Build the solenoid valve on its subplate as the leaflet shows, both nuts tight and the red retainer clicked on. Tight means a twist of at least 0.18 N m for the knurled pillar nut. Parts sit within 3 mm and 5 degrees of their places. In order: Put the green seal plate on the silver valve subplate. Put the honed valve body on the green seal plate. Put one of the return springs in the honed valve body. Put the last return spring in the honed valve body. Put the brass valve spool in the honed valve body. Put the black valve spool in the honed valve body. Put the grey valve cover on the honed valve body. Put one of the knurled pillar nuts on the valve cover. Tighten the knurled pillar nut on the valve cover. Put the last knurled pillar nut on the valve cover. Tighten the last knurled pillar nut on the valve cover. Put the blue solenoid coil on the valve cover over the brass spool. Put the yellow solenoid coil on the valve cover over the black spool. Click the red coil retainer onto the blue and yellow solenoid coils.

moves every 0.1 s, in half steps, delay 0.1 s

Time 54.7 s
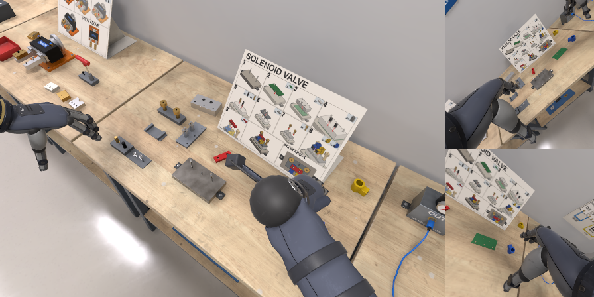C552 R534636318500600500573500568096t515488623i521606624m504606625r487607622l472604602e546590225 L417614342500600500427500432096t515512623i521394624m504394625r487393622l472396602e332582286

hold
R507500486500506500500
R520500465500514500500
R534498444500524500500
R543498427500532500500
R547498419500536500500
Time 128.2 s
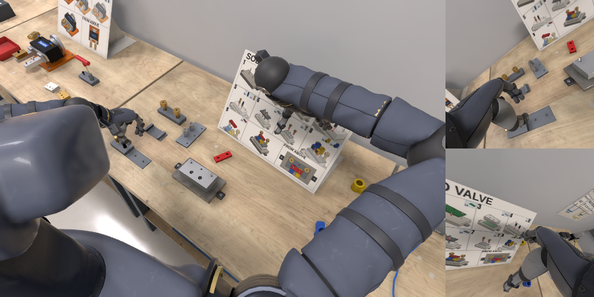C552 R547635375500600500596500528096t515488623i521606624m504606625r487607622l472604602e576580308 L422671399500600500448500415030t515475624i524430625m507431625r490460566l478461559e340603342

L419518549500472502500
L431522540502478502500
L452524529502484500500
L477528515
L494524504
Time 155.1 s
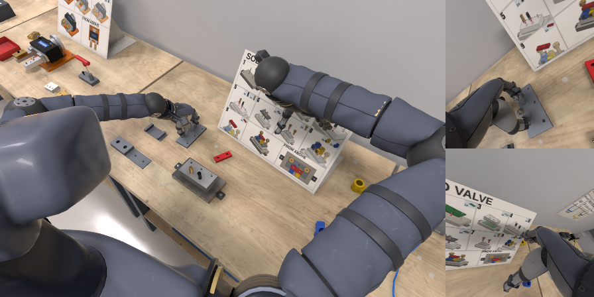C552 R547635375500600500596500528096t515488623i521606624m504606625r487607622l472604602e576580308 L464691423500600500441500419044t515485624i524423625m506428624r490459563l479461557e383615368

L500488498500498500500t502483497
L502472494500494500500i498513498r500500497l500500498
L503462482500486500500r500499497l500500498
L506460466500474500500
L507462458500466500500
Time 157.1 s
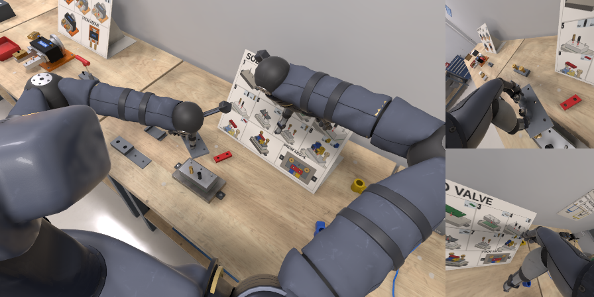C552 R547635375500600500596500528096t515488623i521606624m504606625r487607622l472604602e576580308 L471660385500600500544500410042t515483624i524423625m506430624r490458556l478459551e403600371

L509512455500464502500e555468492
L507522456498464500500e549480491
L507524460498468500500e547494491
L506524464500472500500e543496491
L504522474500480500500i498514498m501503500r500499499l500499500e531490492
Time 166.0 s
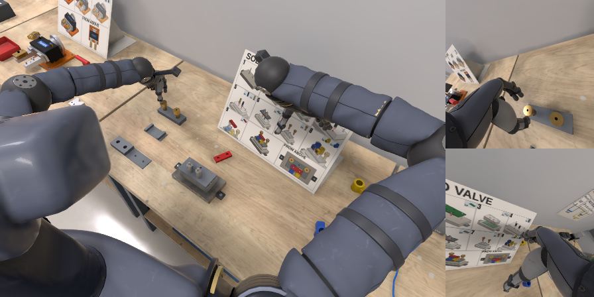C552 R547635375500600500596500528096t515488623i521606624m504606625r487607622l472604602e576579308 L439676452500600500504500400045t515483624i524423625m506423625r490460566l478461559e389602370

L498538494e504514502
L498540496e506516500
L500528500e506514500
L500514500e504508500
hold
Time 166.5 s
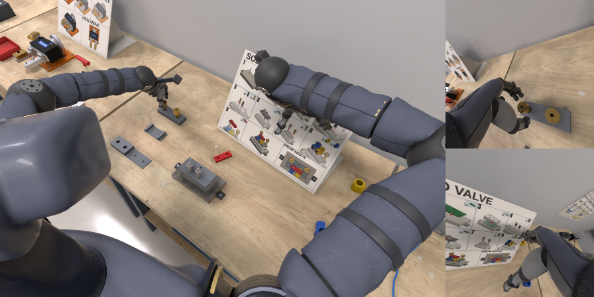C552 R547635375500600500596500528096t515488623i521606624m504606625r487607622l472604602e576580308 L439683452500600500504500400045t515483624i524423625m506423625r490460566l478461559e390605370

L500500500
hold
Lt500496500i500504500m500504500
Lt500495500i500505500m500505500
Lt500495500i500505500m500505500
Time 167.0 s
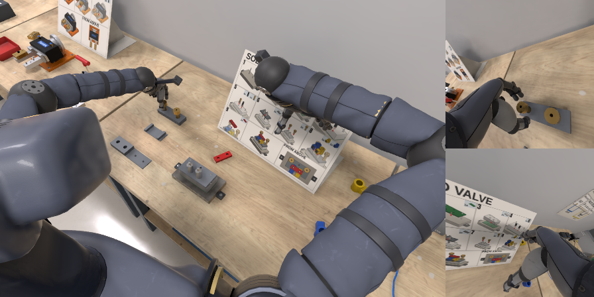C552 R547635375500600500596500528096t515488623i521606624m504606625r487607622l472604602e576580308 L439684452500600500504500400043t515482624i524424625m506424625r490460566l478461559e391605370

Lt500496500i500504500m500505500
Lt500497500i500504500m500505500
Lt500497500i500504500m500505500
Lt500497500i500504500m500505500
Lt500497500i500504500m500505500
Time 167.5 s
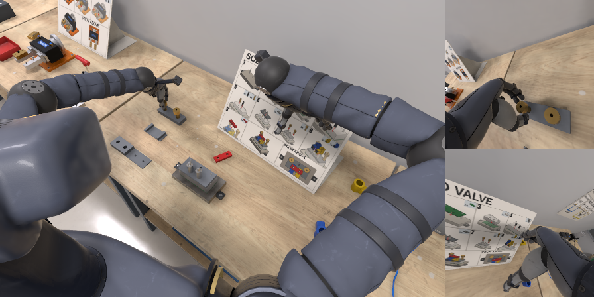C552 R547635375500600500596500528096t515488623i521606624m504606625r487607622l472604602e576580308 L439684452500600500504500400029t515476624i524432625m506433625r490460566l478461559e391605370

Lt500496500i500504500m500505500
Li500504500m500505500
Lt499501500i500505500m500500499
Li500505500m500499499
Lt500496499i500500499m500502499
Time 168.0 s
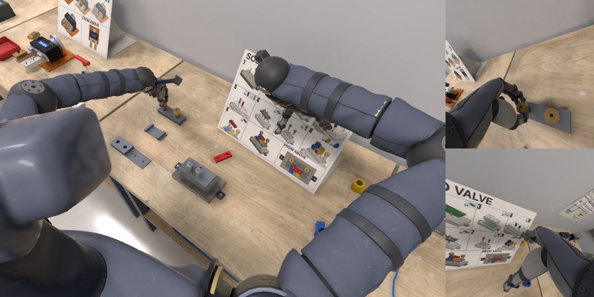C552 R547635375500600500596500528096t515488623i521606624m504606625r487607622l472604602e576580308 L439684452500600500504500400021t515474625i524438625m506438626r490460566l478461559e391605370

Lt501488498i499502499m500506499r500500499l501500499
Lt501487498r500500497l501500497
L500496498t501487497i499505499m500507498
L500480498i499506498r500500497l501500497
L503460492t501489497m499508497r500500497
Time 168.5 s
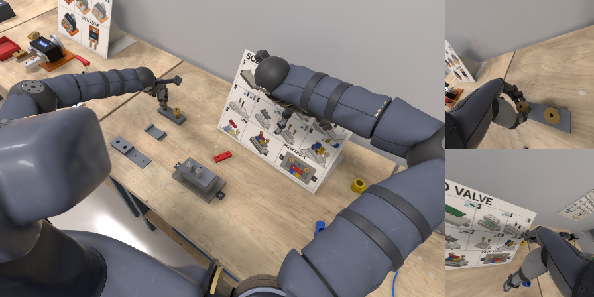C552 R547635375500600500596500528096t515488623i521606624m504606625r487607622l472604602e576580308 L439684452500600500504500400019t515471624i524438625m506438626r490460563l479460557e391605370

L515454461500498500500t501488497l500500498
L525460427500496500500r500500497l500500498e472456494
L530464410500494500500t501486496i499506498m500508496l500500498e476452492
L532466404498494500500t501484495i499507498m500509496r500499497l500499498e479458491
L535472402498496500500t501483495l500499498e488466493
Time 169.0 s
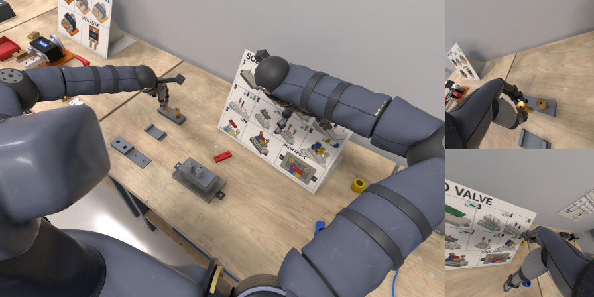C552 R547635375500600500596500528096t515488623i521606624m504606625r487607622l472604602e576579308 L444673439500600501506501400018t515472624i523438625m506438625r490460559l479460553e384595369

L536474404498496500500e500472496
L540478404498496502500m500509496r499499499l500499499e510478499
L545482403498496502500e522482501
L547486403e528480502
L548488405498498500500r500498499e536482502
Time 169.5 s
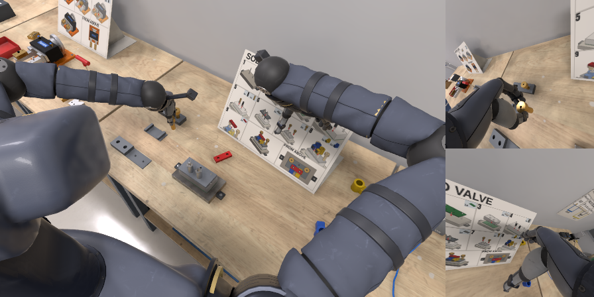C552 R547635375500600500596500528096t515488623i521606624m504606625r487607622l472604602e576579308 L455667412500600500510500401018t515471624i524438625m506438625r490459557l478459551e385588367

L550490407e542490505
L548492409e546492505
L542494419498498500500e548492503
L532496434e544494501
L523504459
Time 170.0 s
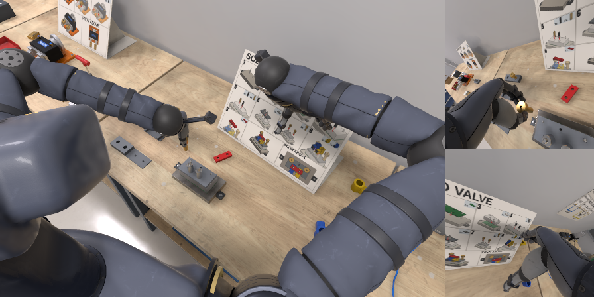C552 R547635375500600500596500528096t515488623i521606624m504606625r487607622l472604602e576579308 L467665388500600500512500401018t515471624i524438625m506438625r490457556l478458551e396585369

L511514481
L502512494
hold
hold
hold
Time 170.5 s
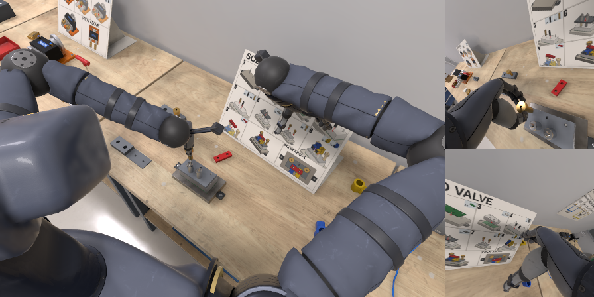C552 R547635375500600500596500528096t515488623i521606624m504606625r487607622l472604602e576579308 L471666382500600499512499401018t515471624i524438625m506439625r490457556l478458551e401585369

hold
L498504498500500502500
L498510498
L498506500500500502500
L500500500
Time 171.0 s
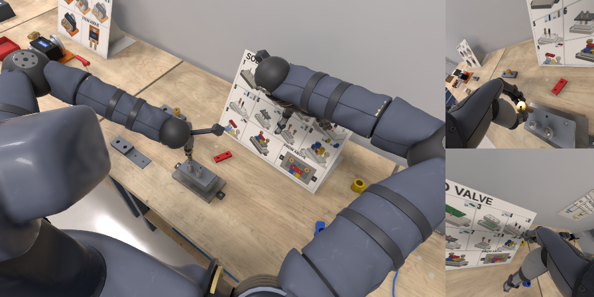C552 R547635375500600500596500528096t515488623i521606624m504606625r487607622l472604602e576579308 L470668382499600499512499401018t515471624i524438625m506439625r490457556l478458551e401586369

L500498500
hold
hold
L500504500
L500508500
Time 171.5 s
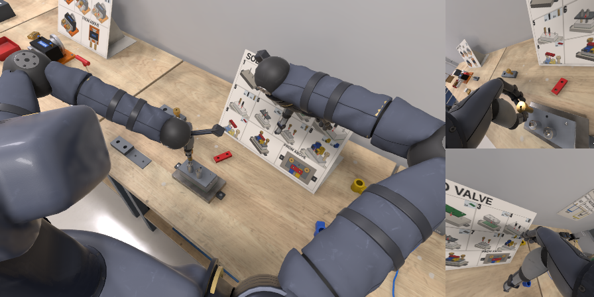C552 R547635375500600500596500528096t515488623i521606624m504606625r487607622l472604602e576579308 L470668382499600499512499401018t515471624i524438625m506439625r490457556l478458551e401586369

L500510500
L500510498
hold
L498504500
hold
hold
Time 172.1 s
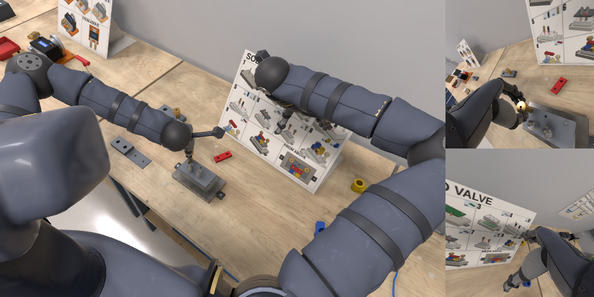C552 R547635375500600500596500528096t515488623i521606624m504606625r487607622l472604602e576579308 L470669382499600499512499401018t516471624i524439625m506439625r490457556l478458551e402588369

L498504500500520500500
L498502500500538500500
L498502500500546500500e464490496
L498502500500546500500
L500500500500546500500
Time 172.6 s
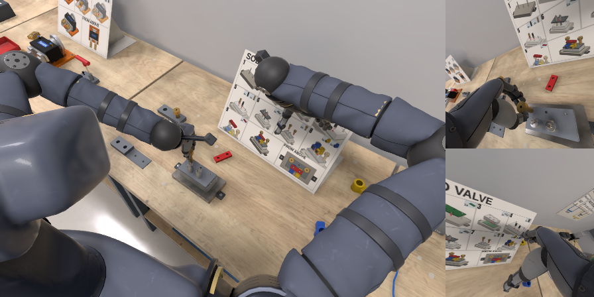C552 R547635375500600500596500528096t515488623i521606624m504606625r487607622l472604602e576579308 L470669382498600500485500401018t516471624i524438625m506439625r490457556l478458551e396586369

L500500500500544500500
L498500500500526500500
L498500500500508500500
hold
hold
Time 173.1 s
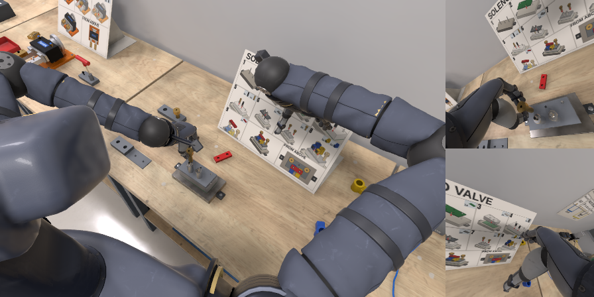C552 R547635375500600500596500528096t515488623i521606624m504606625r487607622l472604602e576579308 L470669382498600500461499408018t516471624i524438625m506439625r490457556l478458551e389586368

Lt499488496i499506498m500507497
Lt500496499i500502499m500502499
Lt500501500i500499500m500499500
Lt500502500i500498500m500498500
Lt500503500i500497500m500497500
Lt500504500i500496500m500496500
Lt499511500i500488500m500487500r500502503l500500503
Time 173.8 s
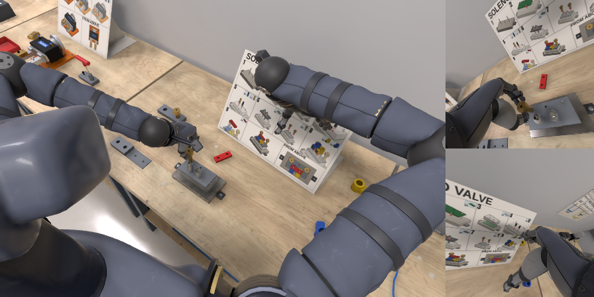C552 R547635375500600500596500528096t515488623i521606624m504606625r487607622l472604602e576579308 L470669382498600500461499408023t517474624i524435625m506437625r490457556l478458551e389586368

Lt499508500l500501503
Lt499505500m500492500r500502506l501502506
Lr500500504
Lr500500503l500500503
Lr500500502l500500502
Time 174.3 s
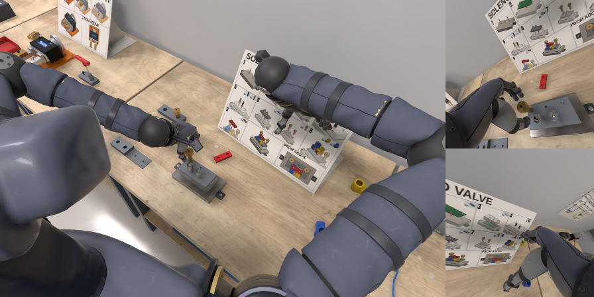C552 R547635375500600500596500528096t515488623i521606624m504606625r487607622l472604602e576579308 L470669382498600500461499408045t516483624i524424625m506424625r490459562l479461557e389586368

L502500500r500500502
L504500506500500498500r500500502
L505500514r500500502l501500501e500496500
L507498518500500498500e502496500
L507498518r500501501e502498500
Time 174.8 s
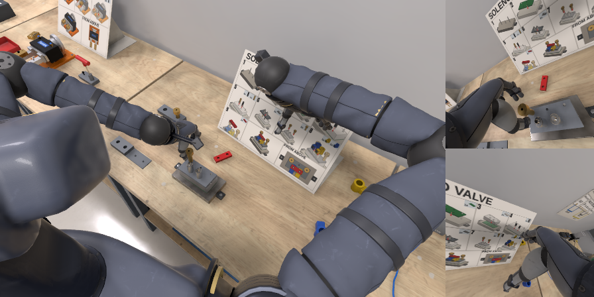C552 R547635375500600500596500528096t515488623i521606624m504606625r487607622l472604602e576579308 L471669384499600500461500408045t515483624i524424625m506424625r490459565l479461559e389586368

L499500516
L491500517500500500500
L493500522t500494499
L498500526
L506500524t499490499
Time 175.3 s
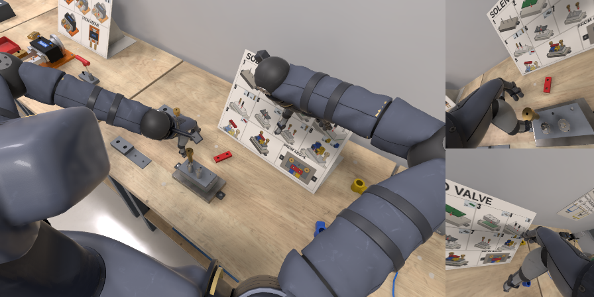C552 R547635375500600500596500528096t515488623i521606624m504606625r487607622l472604602e576579308 L470669388499600500461499408052t515491624i524424625m506424625r490460566l479461560e388586368

L515500521t501487499
L521500511t504487500
L526498502t507488500
L525500490t508492500
L521500481t509498500
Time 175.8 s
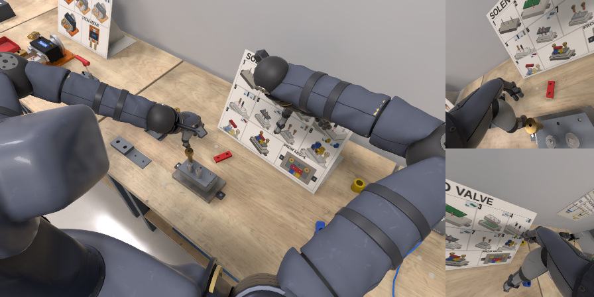C552 R547635375500600500596500528096t515488623i521606624m504606625r487607622l472604602e576579308 L474669392499600500461500408037t510475623i524424625m506424625r490460566l479461560e390586368

L512502477t508504501e514496501
L502502474t506508502
L492502475t503510502
L485502481t500512502
L479504489t496513501
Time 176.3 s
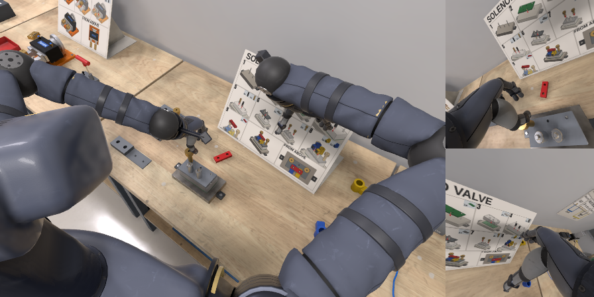C552 R547635375500600500596500528096t515488623i521606624m504606625r487607622l472604602e576579308 L476669387500600500461500408036t523475624i524424625m506424625r490460566l479461560e393586368

L476504496t494512501
L476502506t492509500
L479500515t491505500
L487500519t491500499
L497500522t493496500
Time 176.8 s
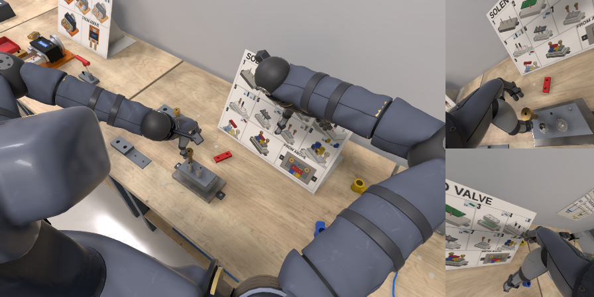C552 R547635375500600500596500528096t515488623i521606624m504606625r487607622l472604602e576579308 L471669387500600500461500408053t516491625i524424625m506424625r490460566l479461560e388586368

L507502520t497494500
L515500515t500492500
L520500507t503492500e522494501
L522500501t506491500e524494502
L525498492t509491500
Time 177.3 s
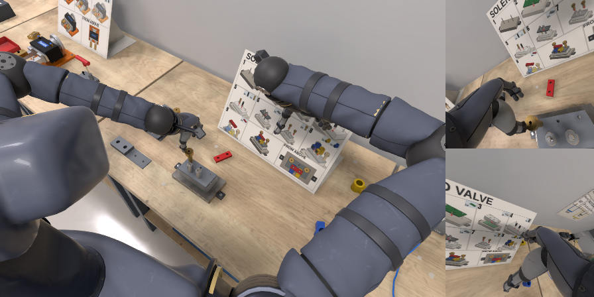C552 R547635375500600500596500528096t515488623i521606624m504606625r487607622l472604602e576580308 L472670392499600500461500408049t505488624i524424625m506424625r490460566l479461560e390586368

L523498484t512493500
L518500475t515497501
L508502470t514503502
L496504470t511509502
L485504477t506513502
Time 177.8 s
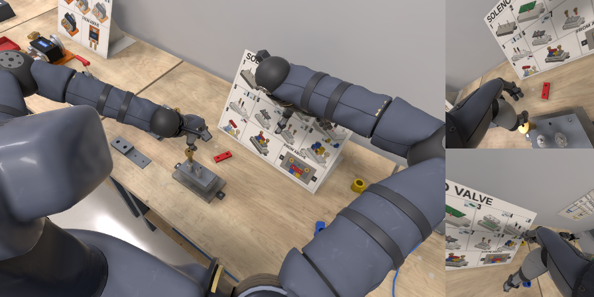C552 R547635375500600500596500528096t515488623i521606624m504606625r487607622l472604602e576580308 L476669388500600500461500408033t519472623i524424625m506424625r490460566l479461560e393586368

L479504489t500514502
L476504496t497512501
L478502507t496507500
L483500513t494503500
L491498517t493498500
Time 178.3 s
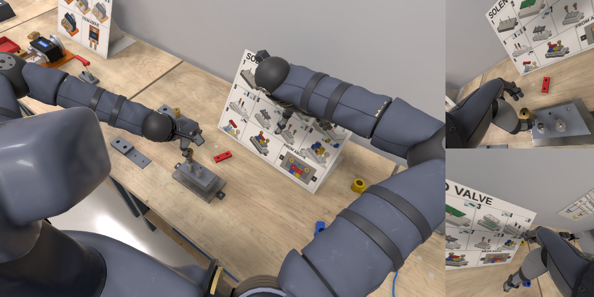C552 R547635375500600500596500528096t515488623i521606624m504606625r487607622l472604602e576580308 L471670386500600500461500408052t522490625i524424625m506424625r490460566l479461560e389586368

L497500522t492495500
L505500522t492491500
L513500521t495488499
L521500511t499486499e520496503
L526500504t503486499e524496504
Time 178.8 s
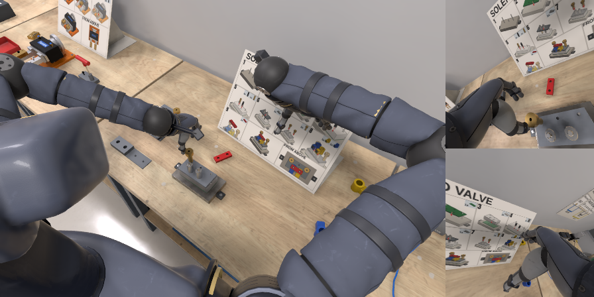C552 R547635375500600500596500528096t515488623i521606624m504606625r487607622l472604602e576579308 L472670391499600500461500408050t507488624i524424625m506424625r490460566l479461560e389586368

L527498492t507489500e520500503
L523500482t510493501e520498501
L516502475t511499501e516498501
L506502472t511505502
L494502474t509511502
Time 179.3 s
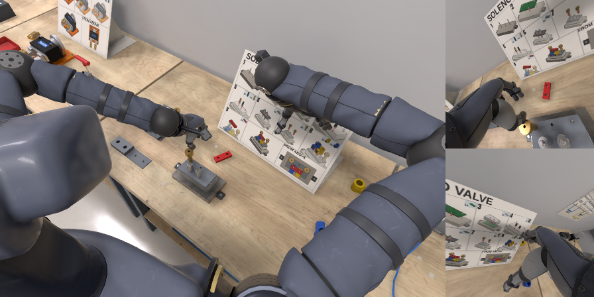C552 R547635375500600500596500528096t515488623i521606624m504606625r487607622l472604602e576580308 L476670389500600500461500408032t514470622i524424625m506424625r490460566l479461560e393586368

L485504477t505514502
L479504487t500515502
L474504494t495514501
L478502505t494511501
L481502515t492506500
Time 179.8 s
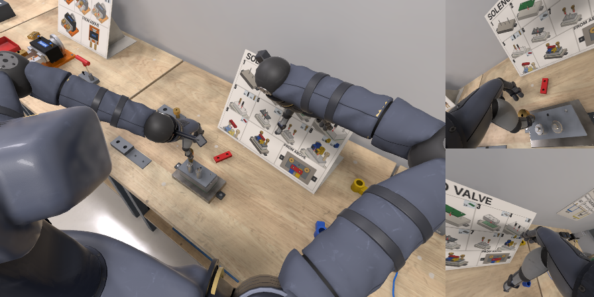C552 R547635375500600500596500528096t515488623i521606624m504606625r487607622l472604602e576580308 L472670386500600500461500408048t524486625i524424625m506424625r490460566l479461560e390586368

L489500521t491500500
L497500520t493496499
L501500514t495493500
Lt499492500
Lt501491500
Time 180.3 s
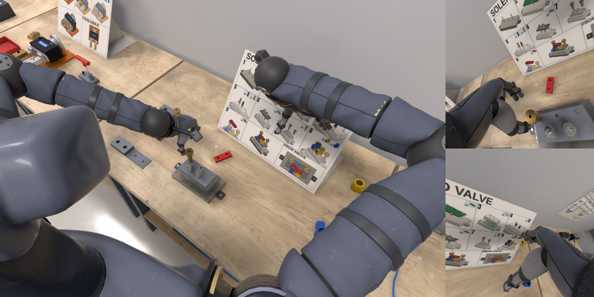C552 R547635375500600500596500528096t515488623i521606624m504606625r487607622l472604602e576580308 L470670390499600500461500408052t511490624i524424625m506424625r490460566l479461560e388586368

Lt503492500
Lt504493500
L510500505t505494500
L515500509t505495500
L522500505t506496500
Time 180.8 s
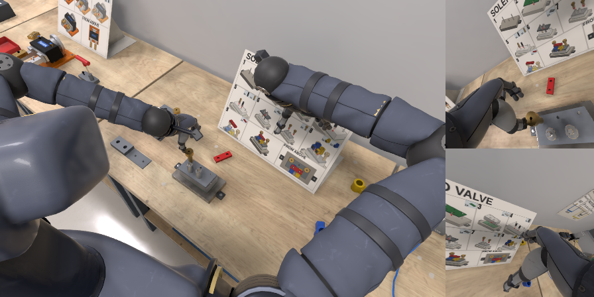C552 R547635375500600500596500528096t515488623i521606624m504606625r487607622l472604602e576579308 L471670391499600500461500408045t510483624i524424625m506424625r490460566l479461560e388586368

L526500500t508496500
L525500490t509498500e526494502
L521502479t510502500e524494502
L514502473t509506501e510502503
L504502470t507510501e502506502
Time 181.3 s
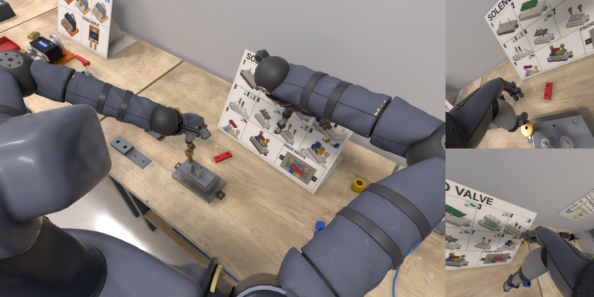C552 R547635375500600500596500528096t515488623i521606624m504606625r487607622l472604602e576580308 L476670390500600500461500408035t516473623i524424625m506424625r490460566l479461560e393586368

L492504475t503512502e496500500
L483504481t499512501
L479502491t496509501
L478500499t495505500
L482500507t493501500
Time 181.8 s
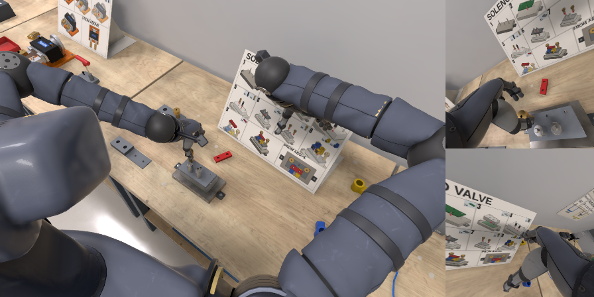C552 R547635375500600500596500528096t515488623i521606624m504606625r487607622l472604602e576580308 L473670386500600500461500408050t521488625i524424625m506424625r490460566l479461560e391586368

L485500513t494498500
L491500519t494496500
L499500522t497494500
L507500520t499492500
L515500517t500490500
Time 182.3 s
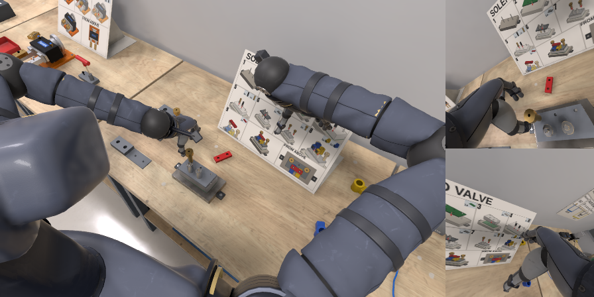C552 R547635375500600500596500528096t515488623i521606624m504606625r487607622l472604602e576580308 L470670389499600500461500408053t512491624i524424625m506424625r490460566l479461560e388586368

L521500509t502489500
L526500502t506489500e522498503
L527500492t509491500e524498504
L523500482t511495500e522496501
L516502475t511501500
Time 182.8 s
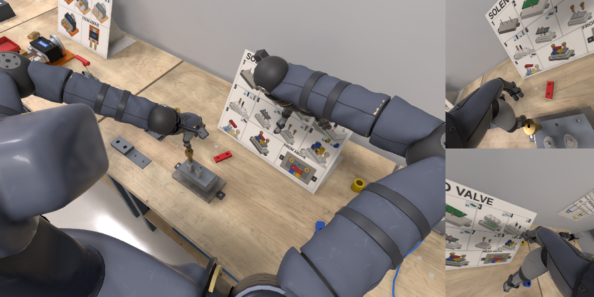C552 R547635375500600500596500528096t515488623i521606624m504606625r487607622l472604602e576579308 L474670392499600500461500408036t509475623i524424625m506424625r490460566l479461560e391586368

L506502470t509507501
L494502474t506511502
L485504479t502513502
L479504487t498514502
L476504494t495513501
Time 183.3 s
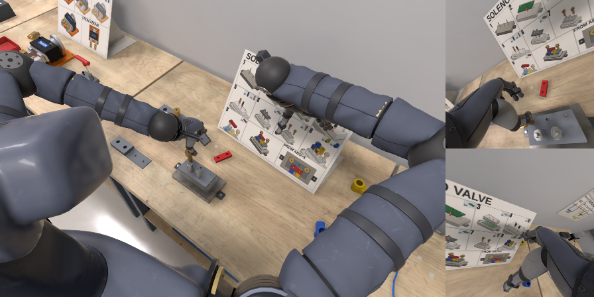C552 R547635375500600500596500528096t515488623i521606624m504606625r487607622l472604602e576580308 L475670386500600500461500408040t523478624i524424625m506424625r490460566l479461560e393586368

L478502507t493509500
L481502515t492505500
L489502519t492499500
L497500520t494496500
L501500512t496493499
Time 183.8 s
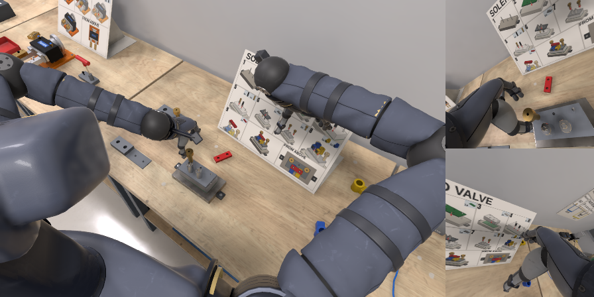C552 R547635375500600500596500528096t515488623i521606624m504606625r487607622l472604602e576580308 L470670389500600500461500408054t514492625i524424625m506424625r490460566l479461560e388586368

Lt499492499
Lt501491500
L502498500t503492500
Lt504493500
L510500507t505494500
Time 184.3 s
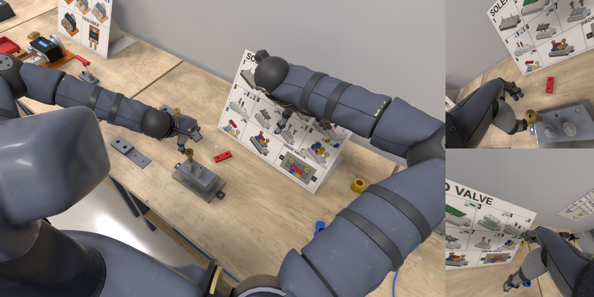C552 R547635375500600500596500528096t515488623i521606624m504606625r487607622l472604602e576580308 L470670390499600500461500408046t510484624i524424625m506424625r490460566l479461560e388586368

L515500511t506495500
L522500505t507496500
L526500498t508496500e524496504
L525500488t509498501e522498503
L521502481t510503501e520502503
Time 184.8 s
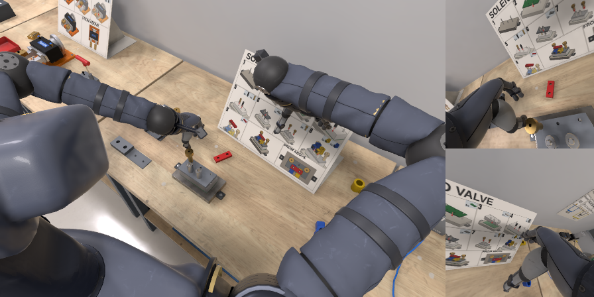C552 R547635375500600500596500528096t515488623i521606624m504606625r487607622l472604602e576579308 L474670392500600500461500408038t511476623i524424625m506424625r490460566l479461560e391586368

L512504475t509507501e514500501
L504504472t506510501
Lt502512501
L497502492t498512501
Lt496507501
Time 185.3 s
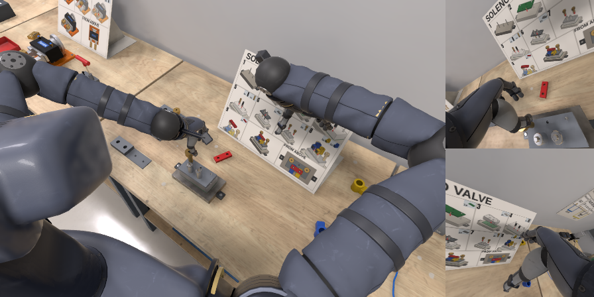C552 R547635375500600500596500528096t515488623i521606624m504606625r487607622l472604602e576580308 L476670387500600500461500408044t522483624i524424625m506424625r490460566l479461560e394586369

Lt495504501
L498502498t494502500
L490502493t494501500
L485500489t494500500
L478500493t493500500
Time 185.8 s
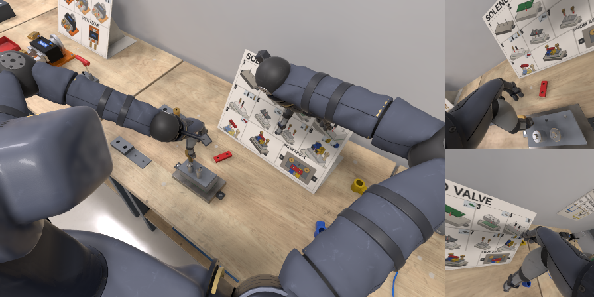C552 R547635375500600500596500528096t515488623i521606624m504606625r487607622l472604602e576580308 L475670386500600500461500408048t519486625i524424625m506424625r490460566l479461560e393586368

L476500500t492499499
L477500509t493497499
L483500515t495495499
L493500520t498494499
L499500522t500494499
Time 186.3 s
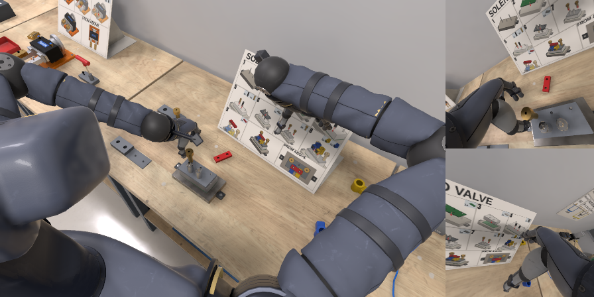C552 R547635375500600500596500528096t515488623i521606624m504606625r487607622l472604602e576580308 L470671387499600500461500408050t511488624i524424625m506424625r490460566l479461560e388586368

Lt502494500
L502498504t504495500
Lt505495500
Lt506495500
L504500500t506495500
L510500505t507494500
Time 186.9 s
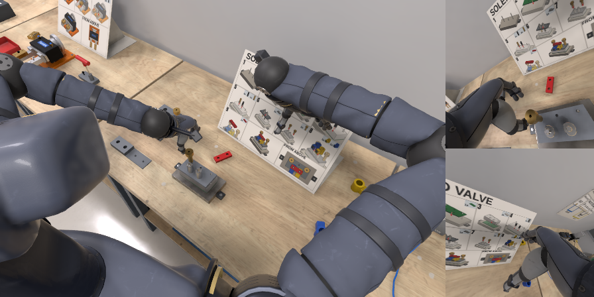C552 R547635375500600500596500528096t515488623i521606624m504606625r487607622l472604602e576580308 L470671390499600500461500408046t511485624i524424625m506424625r490460566l479461560e388586368

L517498509e518494501
L524498508t508494500
L528498502t509494500
L529498490t511494501
L525500482t514495501
